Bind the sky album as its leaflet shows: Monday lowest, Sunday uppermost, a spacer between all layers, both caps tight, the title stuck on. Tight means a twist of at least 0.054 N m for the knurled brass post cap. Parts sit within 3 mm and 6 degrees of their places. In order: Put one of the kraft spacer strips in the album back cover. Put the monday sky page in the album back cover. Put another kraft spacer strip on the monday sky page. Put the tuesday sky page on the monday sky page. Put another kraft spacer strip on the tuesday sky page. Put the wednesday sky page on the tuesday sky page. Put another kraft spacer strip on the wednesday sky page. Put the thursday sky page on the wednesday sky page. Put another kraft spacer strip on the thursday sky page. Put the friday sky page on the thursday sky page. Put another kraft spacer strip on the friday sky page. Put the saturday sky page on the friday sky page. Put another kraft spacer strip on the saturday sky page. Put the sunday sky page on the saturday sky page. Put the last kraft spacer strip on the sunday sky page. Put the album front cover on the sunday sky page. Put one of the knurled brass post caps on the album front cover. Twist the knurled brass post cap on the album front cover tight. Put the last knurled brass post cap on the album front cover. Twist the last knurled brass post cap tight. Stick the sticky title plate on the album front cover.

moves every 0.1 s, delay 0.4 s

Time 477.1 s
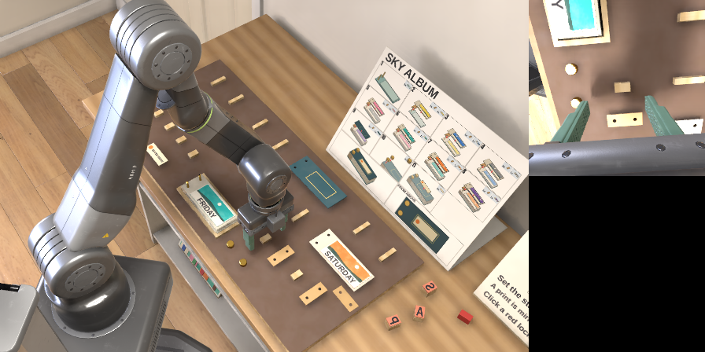C553 R503787426500600501580500559072e462645420

hold
R499500500500501500500
hold
R499500500
R499502500
R499506500
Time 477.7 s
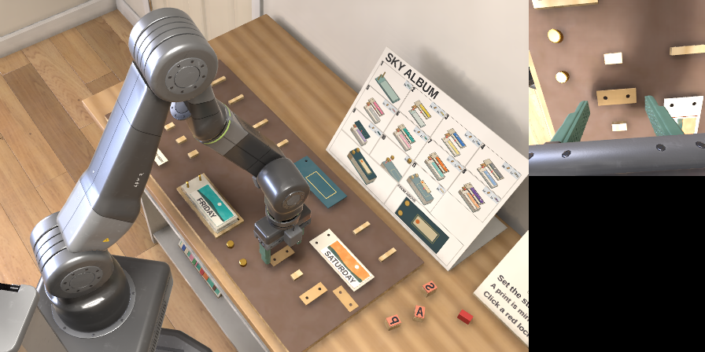C553 R510788420500600500580500559072e468647416

R499511500
R499513500
R499511500
R499507500
R499503500
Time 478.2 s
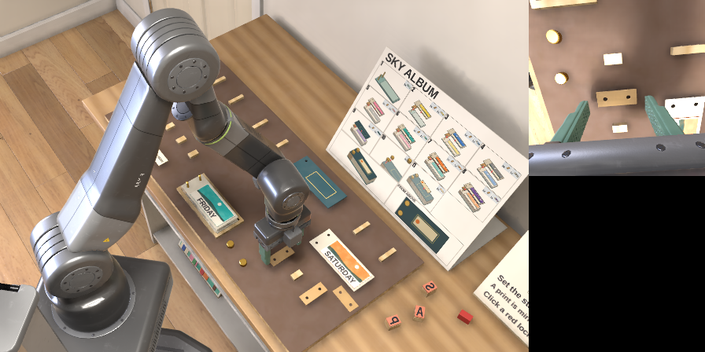C553 R510790420500600500581500559072e470649418

hold
hold
hold
R499499500500500500481
hold
